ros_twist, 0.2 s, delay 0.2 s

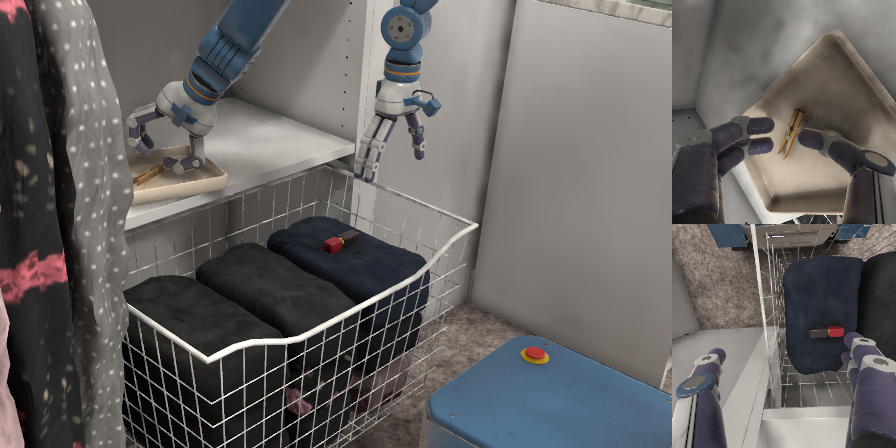R 522 -36 391, 0 0 -100, 0 100 0, 126, tips 0 -75 146, 12 74 147, -12 74 147. L 741 300 411, 53 21 -82, -67 -50 -55, 23, tips 0 22 130, 12 -17 131, -12 -18 131. Camera -292 1040 915, 59 -68 -44, -73 -68 6

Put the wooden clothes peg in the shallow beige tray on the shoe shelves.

right_twist: {linear: {x: 0.000, y: 0.000, z: 0.000}, angular: {x: 0.00, y: 0.00, z: 0.00}}
right_gripper: {position: 0.126}
right_thumb: {thumb_x: 0.000, thumb_y: 0.000, thumb_z: 0.000}
right_index: {index_x: 0.000, index_y: 0.000, index_z: 0.000}
right_middle: {middle_x: 0.000, middle_y: 0.000, middle_z: 0.000}
left_twist: {linear: {x: -0.115, y: -0.060, z: 0.053}, angular: {x: 0.11, y: 0.30, z: -0.23}}
left_gripper: {position: 0.038}
left_thumb: {thumb_x: 0.000, thumb_y: 0.000, thumb_z: 0.000}
left_index: {index_x: 0.000, index_y: 0.000, index_z: 0.000}
left_middle: {middle_x: 0.000, middle_y: 0.000, middle_z: 0.000}
